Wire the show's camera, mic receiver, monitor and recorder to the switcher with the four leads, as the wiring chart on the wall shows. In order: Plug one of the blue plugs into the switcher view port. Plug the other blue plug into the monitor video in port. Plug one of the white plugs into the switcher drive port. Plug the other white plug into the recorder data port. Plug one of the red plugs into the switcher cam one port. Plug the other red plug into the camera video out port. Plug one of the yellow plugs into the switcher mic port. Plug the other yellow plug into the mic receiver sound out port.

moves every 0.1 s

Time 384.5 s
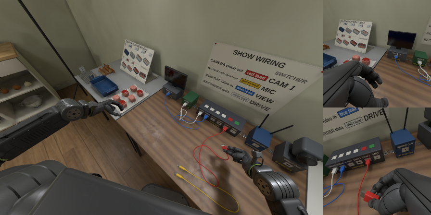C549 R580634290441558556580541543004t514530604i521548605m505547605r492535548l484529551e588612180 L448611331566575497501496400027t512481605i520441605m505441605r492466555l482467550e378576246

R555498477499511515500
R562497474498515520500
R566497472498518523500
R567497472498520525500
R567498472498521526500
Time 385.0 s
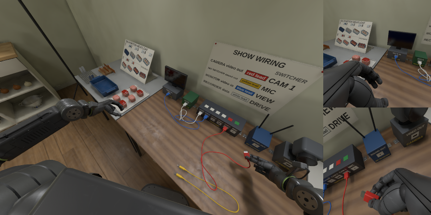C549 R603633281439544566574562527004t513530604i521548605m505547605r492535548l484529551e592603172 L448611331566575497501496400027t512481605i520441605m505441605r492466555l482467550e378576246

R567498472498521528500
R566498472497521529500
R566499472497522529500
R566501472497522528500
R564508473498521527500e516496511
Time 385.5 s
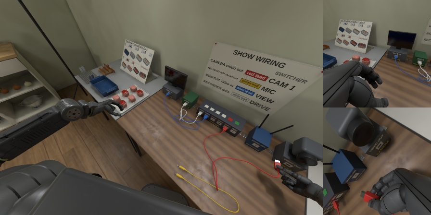C549 R630632270448525582550587506004t513530604i521548605m505547605r492535548l484529551e595600172 L448611331566575497501496400027t512481605i520441605m505441605r492466555l482467550e378576246

R560517476498520526500
R549531483498519525500
R535544491497518522500
R523549500497514518500
R517545507498511514500
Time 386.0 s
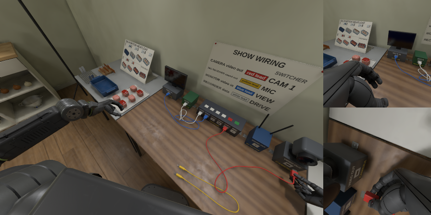C549 R648643264463512592519598495004t513530604i521548605m505547605r492535548l484529551e600602179 L448610331566576497501496400027t512481605i520441605m505441605r492466555l482467550e378576246

R515532512
R514519514499504504500
R510509511
hold
hold
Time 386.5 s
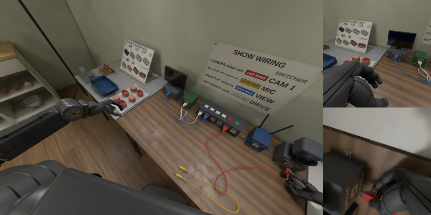C549 R653652269467510594511599493004t513530604i521548605m505547605r492535548l484529551e603605188 L448610331565576497501496400027t512481605i520441605m505441605r492466555l482467550e378576246

hold
hold
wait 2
R500500503499500501500
R501500506499499502500
R503499508
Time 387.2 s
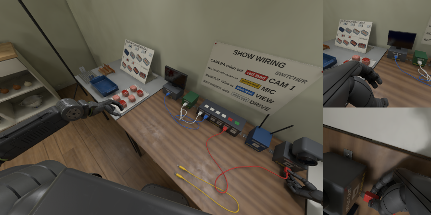C549 R654652270467510594510599492004t513530604i521548605m505547605r492535548l484529551e604605189 L448610331566575497501496400027t512481605i520441605m505441605r492466555l482467550e378576246

R504499507
hold
R502500502
hold
hold
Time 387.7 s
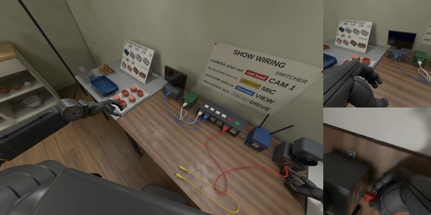C549 R655652272467510594509599492004t513530604i521548605m505547605r492535548l484529551e606605191 L448610331566575497501496400027t512481605i520441605m505441605r492466555l482467550e378576246

hold
R501499501
R502499502500499500500
R503499503
R503499503
hold
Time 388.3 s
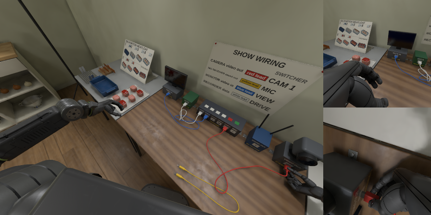C549 R656652273466510593509599492004t513530604i520547605m505547605r492535548l484529551e607604193 L448610331566575497501496400027t512481605i520441605m505441605r492466555l482467550e378576246

hold
hold
R502499502
hold
R502499502
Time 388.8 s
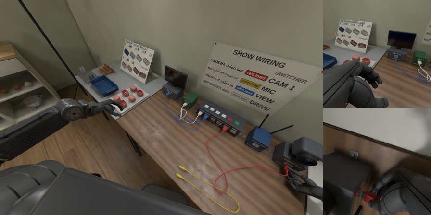C549 R656652273466511593509599492004t513530604i520547605m505547605r492535548l484529551e607604194 L448610331566575497501496400027t512481605i520441605m505441605r492466555l482467550e378576247

R503499503
hold
hold
hold
R502499504
R503498505
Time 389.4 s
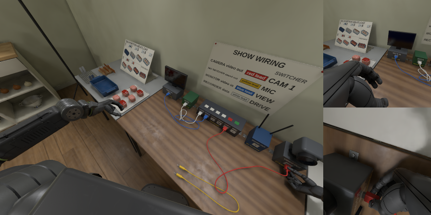C549 R656652273466511593509599492004t512530604i520547605m505547605r492535548l484529551e608604194 L448610331566575498501496400027t512481605i520441605m505441605r492466555l482467550e378576247

R504497506
R505497507
R505497508
R506497509
R505497508
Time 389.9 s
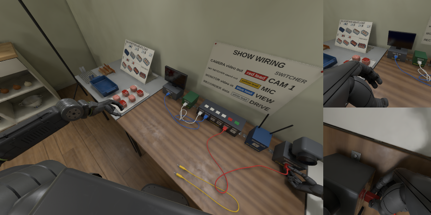C549 R657652275466511593509599492004t512530604i520548605m505547605r492535548l484529551e608604196 L448610331566575498501496400027t512481605i520441605m505441605r492466555l482467550e378576247

hold
hold
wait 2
R502498503
R500498502
R499499500
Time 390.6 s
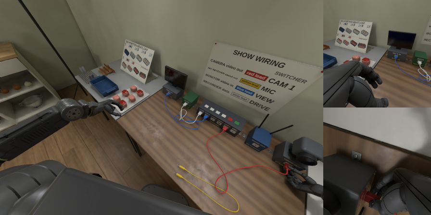C549 R658652275466511593509599492004t512530604i520548605m505547605r492535548l484529551e608604196 L448610331566575498501496400027t512481605i520441605m505441605r492466555l482467550e378576247

R498500499
R498500498
R497500497
hold
hold
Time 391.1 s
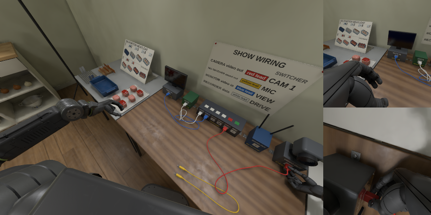C549 R657652274466511593509599492005t514530604i521547605m505547605r492535548l484529551e607604194 L448610331565576497501496400027t512481605i520441605m505441605r492466555l482467550e377576246

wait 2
Rt502522490i497489495m499488494
R499499499t499500500i500499500m500499500
R499498499t500499500i500501500m500501500
R499496499t500499500i500502500m499502500
Rt500499499i500502499m499502499
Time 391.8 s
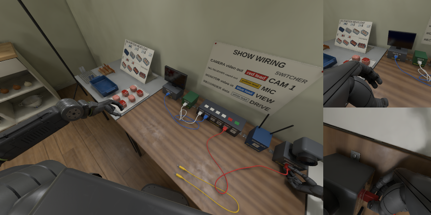C549 R657652274466511593509599492009t514528604i521550605m506549606r492535548l484529551e607604194 L448610331565576497501496400027t512481605i520441605m505441605r492466555l482467550e377576246

Rt500498499i500502499m500502499
Rt499495500i500506500m500506499r500499502l499501500
Ri499506500m500507499r500499505l499502499
Rt499497501m499505500l499502500
Ri499500500m500502500l499502499
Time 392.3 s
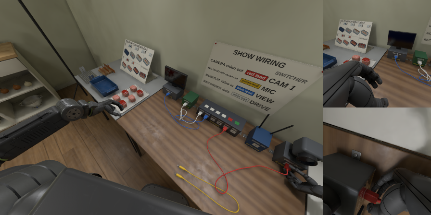C549 R657651274466511593509599492020t513523604i520557605m506555605r492534552l483531550e607604194 L448610331566575497501496400027t512481605i520441605m505441605r492466555l482467550e378576246

R501499497r499500502l500501500
R506493485l500501500
R511484472500499499500m500502501r500500502
R508466467501495494500m500500501r500500502e507476471
R499451473502489488500e504470463
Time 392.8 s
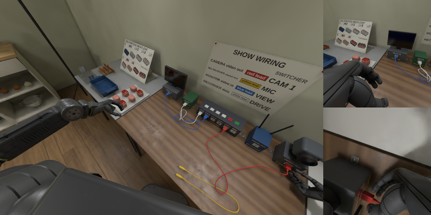C549 R659647267465511593511599492021t513523604i520556605m506557605r492534554l482532550e608601190 L448610331566575497501496400027t512481605i520441605m505441605r492466555l482467550e377576246

R478449487503485484500m500499500e497475460
R458456502503482481500
R442469514504481480500
R434480522504480479500
R434488532504479478500
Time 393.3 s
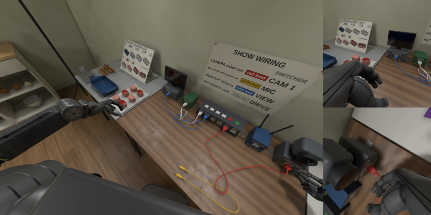C549 R644632267449519584536593500021t513523604i520556605m506556606r492534555l482532550e604595176 L448610331566575497501496400027t512481605i520441605m505441605r492466555l482467550e378576246

R438492541505478477500
R441495548505476476500
R443496551505475475500
R442496551505475473500e519496523
R440495547505474472500
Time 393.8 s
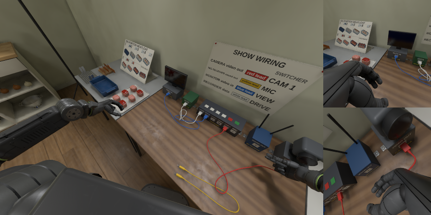C549 R621630284434534567561577520021t513523604i520556605m506556606r492534555l482532550e606596179 L448610331565576497501496400027t512481605i520441605m505441605r492466555l482467550e378576246

R435495539505474472500
R430495531505474472500
R426495522505474472500
R424495515506474472500
R423495509506474473500
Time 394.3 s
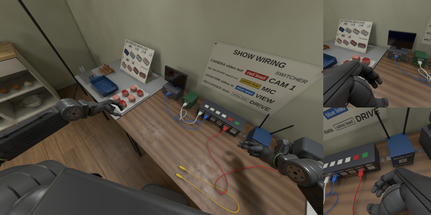C549 R594630296432557546573549547021t513523604i520556605m506556606r492534555l482532550e612596188 L448610331565576497501496400027t512481605i520441605m505441605r492466555l482467550e378576246

R422495506505475473500
R422495503505476474500
R422495502505477475500
R422495501505477477500
R424495502504479478500
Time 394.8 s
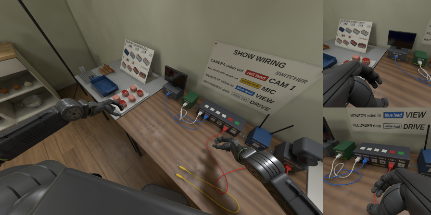C549 R564630297444578529566520572021t513523604i520556605m506556606r492534555l482532550e608606200 L448610331565576497501496400027t512481605i520441605m505441605r492466555l482467550e378576246

R438495502503483483500
R455496503502488488500
R468496503502491492500e489511527
R474497503502493494500e510493535
R473496503502493495500e534468556
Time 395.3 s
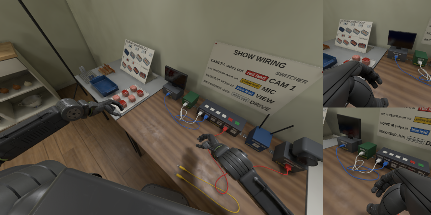C549 R546629298455586523555506583021t513523604i520556605m506556606r492534555l482532550e601615214 L448611331566575497501496400027t512481605i520441605m505441605r492466555l482467550e378576246

R475498503501494495500e549442577
R480500503500495495500e548423589
R485502502499496495500e535413591
R488502502499497496500e518411587
R492501502499497495500e503417577
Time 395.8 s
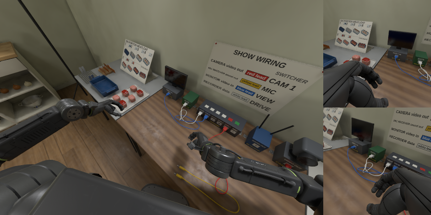C549 R535629299458588522548501588021t513523604i520556605m506556606r492534555l482532550e614591246 L448611331566576497501496400027t512481605i520441605m505441605r492466555l482467550e378576246

R497500502e497439553
R501500501499499497500
hold
hold
hold
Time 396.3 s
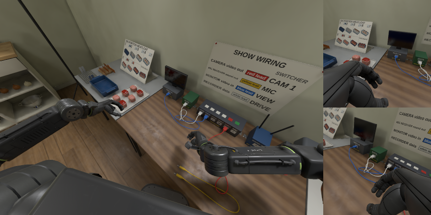C549 R535629300461590521547500588021t513523604i520556605m506556606r492534555l482532550e614575259 L448611331566575497501496400027t512481605i520441605m505441605r492466555l482467550e378576246

hold
B499500500
B490501500
B475502500
B460503500
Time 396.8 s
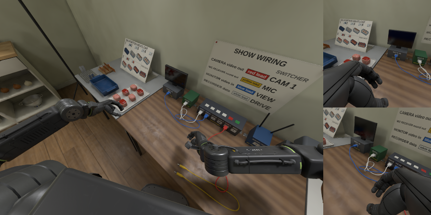C550 R534629299461590520547501588021t513523604i520556605m506556606r492534555l482532550e613575256 L448611330565576497501495400027t512481605i520441605m505441605r492466555l482467550e377576241

B450504500
B445505500
B446504500
B454503500
B467503500
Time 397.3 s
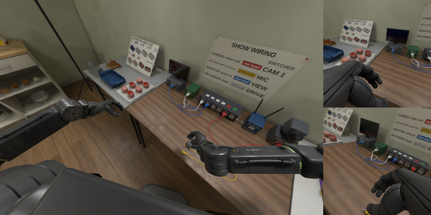C549 R535628301462590521547500588021t513523604i520556605m506556606r492534555l482532550e615575261 L449610332566575498501496400027t512481605i520441605m505441605r492466555l482467550e379576248

B483502500
hold
hold
hold
hold
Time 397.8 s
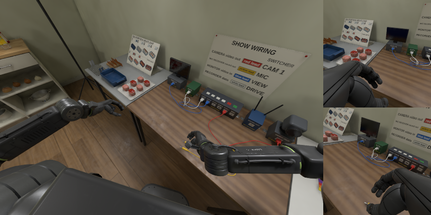C549 R535629300461590520547500588021t513523604i520556605m506556606r492534555l482532550e614575259 L448611331566575497501496400027t512481605i520441605m505441605r492466555l482467550e378576245

hold
hold
hold
hold
hold
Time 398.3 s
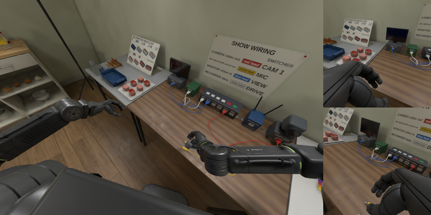C549 R535629300461590520547500588021t513523604i520556605m506556606r492534555l482532550e614575260 L448611331566575497501496400027t512481605i520441605m505441605r492466555l482467550e378576246

Rt500495501i500507502m499496497
Rt500484502i498518502m499485485
Rt500473500i496527500m499481470
Rt500472498i496526497m500488466
Ri494516497m501495473
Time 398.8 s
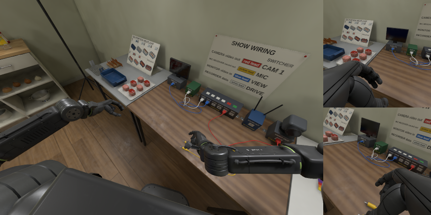C549 R535629300461590520547500588048t512499606i517582606m504537577r492534555l482532550e614575260 L448611331566575497501496400027t512481605i520441605m505441605r492466555l482467550e378576246

Ri496507498m501500487
Rm500499494
hold
R501504498t500507501i500496501
R501517496t500510498i500491500
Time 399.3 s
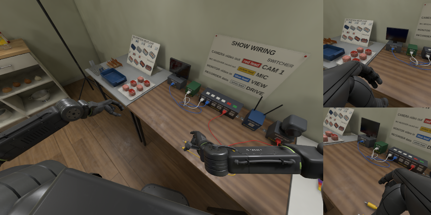C549 R535629300461590520547500588055t513494604i513586605m505536563r492534555l482532550e614575260 L448611331566575497501496400027t512481605i520441605m505441605r492466555l482467550e378576246

R502532495t500514492i500489495
R503543493t500512488i500487488e495522493
R503547493t500510488i500489487e494523493
R503544493t501511493i501490492e495521493
R502537493t501511497i501490497e495518494
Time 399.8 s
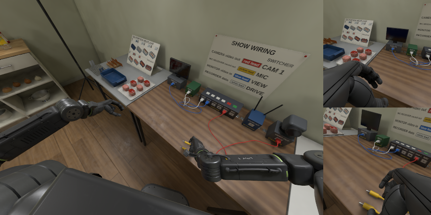C549 R535645298461590520547500588026t513513591i513567592m505536563r492534555l482532550e612583257 L448610331566575497501496400027t512481605i520441605m505441605r492466555l482467550e378576246

R502524495t501508499i501495499e497511496
Rt500503500i500495500
R501504498i500495500
Ri500496500
Rt500501500
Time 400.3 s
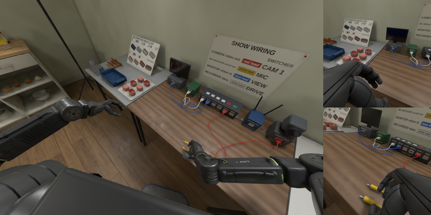C549 R536650297461590520547500588016t513518591i514558591m505536563r492534555l482532550e612586256 L448611331566575497501496400027t512481605i520441605m505441605r492466555l482467550e378576246

Ri500499500
R500502501t500500499
R500509506500501500500t500502499i500498499
R500517511t501508498i501492497m500500498r500500499l500501498
R500525511t501502500i500501500m500501500r500500501l500501500
R501528508501501500500t500499501i499502501e491512503
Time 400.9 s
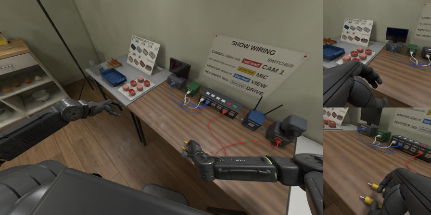C549 R535655301461590521548500588011t514523590i515555591m505536562r492534555l482533550e610588257 L448611331566575497501496400027t512481605i520441605m505441605r492466555l482467550e378576246

R501527504t500498501i499504502r500500501l500500501
R501522501
hold
R501506499
hold
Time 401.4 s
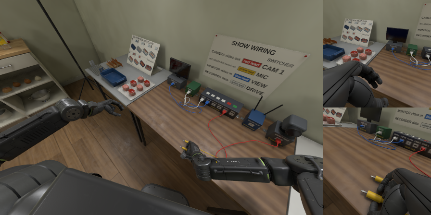C549 R536662302462590522548499588013t514521590i514558592m505537562r492534556l482533550e608591257 L448610331566575497501496400027t512481605i520441605m505441605r492466555l482467550e378576246

hold
Rt500501500i500499500
Rt500505500i500495500
hold
Ri501495500
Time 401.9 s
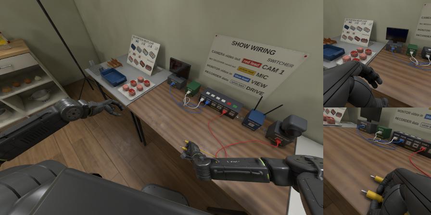C549 R536662301462590522548499588009t515525590i514555592m505537562r492534556l482533550e608591257 L448610331566575497501496400027t512481605i520441605m505441605r492466555l482467550e378576246

R500501499i501495500
Ri501495500
Rt500501500i500495500
Rt500502500i500495500
Rt500501501i499500500
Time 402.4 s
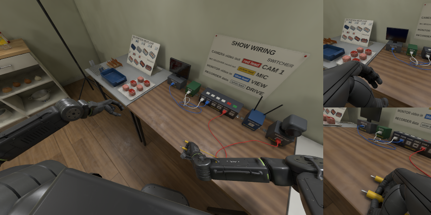C549 R536662302462590522548499588004t515526590i515549592m505537562r492534556l482533550e608591257 L448610331566575497501496400027t512481605i520441605m505441605r492466555l482467550e378576246

Rt500502499i500497498r500500499l500500499
Rt500505497i501494496m500500497r500500497l500500498
Rt501509495i502490494l501500498
Rt501508497i502492496l501500498
Rt500506498i501494498m500500497r500500498l501501498
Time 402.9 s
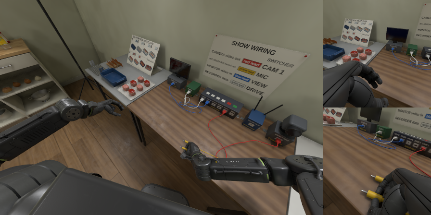C549 R535662301462590522548500588002t515528589i516547591m505537559r492534553l482533548e608591257 L448610331566575497501496400027t512481605i520441605m505441605r492466555l482467550e378576246

Rt500503499i500497499r500500498
Rm500500497r500500498l500500498
Rt500504499i500495498m500500497r500500498l500500498
Rt500506498i501494497r500500498
Rt500507498m500500498r500500498l500500498
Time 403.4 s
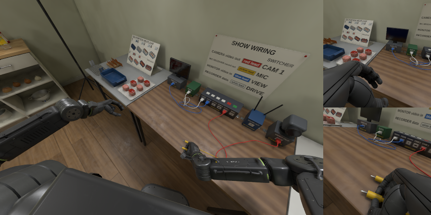C549 R535662301462590522548499588002t515527590i516547591m505537555r492534550l482534545e608591257 L448610331566575497501496400027t512481605i520441605m505441605r492466555l482467550e378576246

Rt501508497i502492496m500500498r500501498
R501490499500501501500t501509496i502491495m500501498l500501498
R501477499499503503500t501509496
R503460500499509506500t501507497i500493497r500501499e511484499
R506447501498514510500t501504498i499496498e514479497
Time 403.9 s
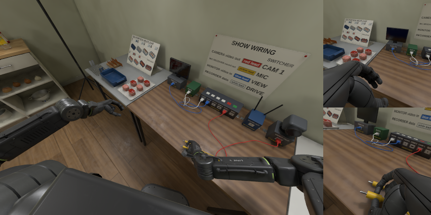C549 R536655301460589523553502585002t514528590i517547591m505538553r492535548l482535543e609589256 L448610331566575497501496400027t512481605i520441605m505441605r492466555l482467550e378576246

R513440506498520514500e518476493
R523440511497524517500t501506498i500495497r499501499e522473487
R535449518496527519500t501507497i500494497e525472480
R546460525496529521500t502508496i501493496e526473474
R554473529496530522500t502509496i502492496e523477471
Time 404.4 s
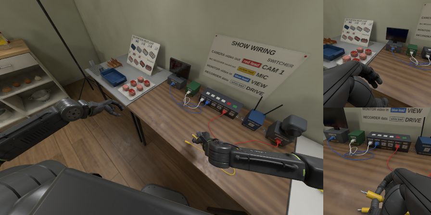C549 R547635308449579534575521563002t515527590i516547591m505538553r491536547l482535543e618579251 L448610331566575497501496400027t512481605i520441605m505441605r492466555l482467550e378576246

R558484532496531522500t502510496i502492495e520481472
R560491533497532522500e515485475
R560495533497532522500t501511495i499490494
R560497533497532522500
R559498532496532522500
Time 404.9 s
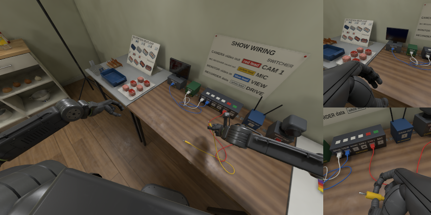C549 R569632322446565553584548526001t514528590i520546591m505538553r491536547l482535543e624574242 L448611331566575497501496400027t512481605i520441605m505441605r492466555l482467550e378576246

R559498532496532522500
R559498532496532522500
R559499533496532522500t504511495
R560501534496532521500e498497509
R558509534496531521500
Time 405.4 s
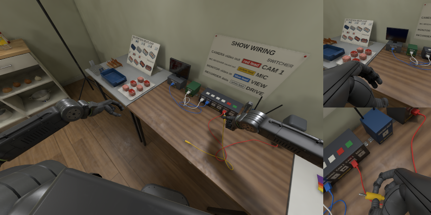C549 R593631336455554571568572489001t513528590i521546591m505538553r491536547l482535543e624572240 L448611331566575497501496400027t512481605i520441605m505441605r492466555l482467550e378576246

R556518533497530520500
R545531527497528519500t505511494i497490494
R533544520497526517500
R522550514497522515500
R516548512498518512500i500491495
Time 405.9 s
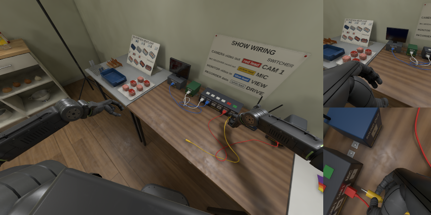C549 R608645346469548582540585466002t517528590i516546592m505538553r491536547l482535543e620578248 L448610331566576497501496400027t512481605i520441605m505441605r492466555l482467550e378576246

R514537512499512507500
R513524513499507504500
R511513511
hold
Rt501510496i502491496
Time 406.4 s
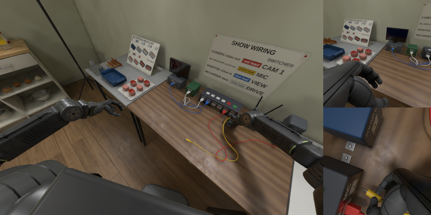C549 R613653351474547584532587462002t518528590i516547592m505538553r491536547l482535543e614583253 L448610331566575497501496400027t512481605i520441605m505441605r492466555l482467550e378576245

R501500500500500499500t500507497i501494497
Rt499504499i500495498
hold
hold
Rt500505498i501495497
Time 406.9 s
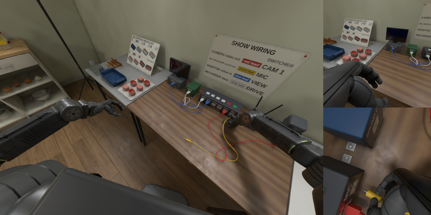C549 R613653351474547584533586462002t516528591i515547593m505538553r491536547l482535543e614584254 L448610331566575497501496400027t512481605i520441605m505441605r492466555l482467550e378576245

hold
hold
R501499499501497499500
R502499499503495497500e502496500
R504499499504492496500
R504499500505492496500
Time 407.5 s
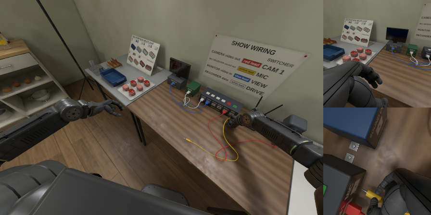C549 R613653351471546584536586465002t516528590i515547593m505538553r491536547l482535543e614583254 L448610331566575497501496400027t512481605i520441605m505441605r492466555l482467550e378576245

R505499501
R505499503
R504499503501498499500
Rt499505498m500500501
hold
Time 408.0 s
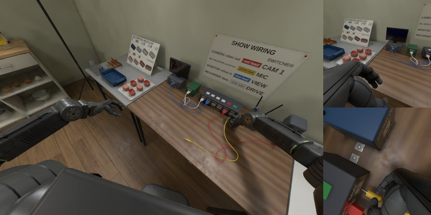C549 R615653352468544584540586470002t516528590i515547593m505538553r491536547l482535543e614583254 L448610331566575497501496400027t512481605i520441605m505441605r492466555l482467550e378576245

R500499499500500500500
hold
hold
hold
R501499499498503503500
R501499499495505505500
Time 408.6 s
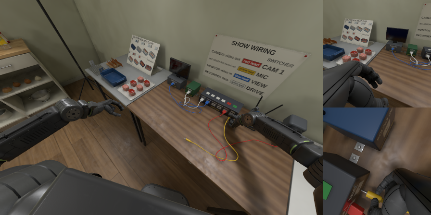C549 R615653352468545584540586469002t515528590i515547593m505538554r491536547l482535543e614583254 L448610331566575497501496400027t512481605i520441605m505441605r492466555l482467550e378576246

hold
Rt500504498i501494496
hold
hold
hold
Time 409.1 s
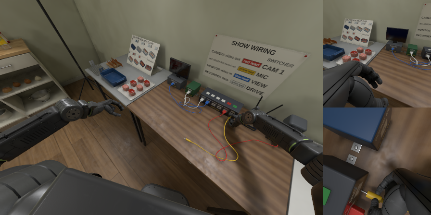C549 R615653352469547583535586464003t515527590i515547592m505538554r491536547l482535543e613583255 L448610331566575497501496400027t512481605i520441605m505441605r492466555l482467550e378576245

R500499500499500501500
R501499501
R502499502499500502500
R503499503
R503499503
